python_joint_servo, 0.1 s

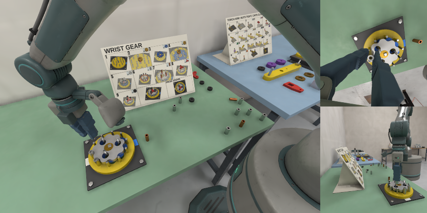R joints -35 47 80 0 55 -92, 553 367 107, -4 -3 -100, -79 -61 5, 14. Torso joints 230. Camera 175 368 499, 57 -45 -69, -65 -76 -4
arm.servo_j([-0.614, 0.823, 1.398, -0.008, 0.966, -1.614])
arm.gripper.move(0.014)
torso.move(0.230)

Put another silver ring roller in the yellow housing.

arm.servo_j([-0.620, 0.853, 1.393, 0.000, 0.932, -1.631])
arm.gripper.move(0.009)
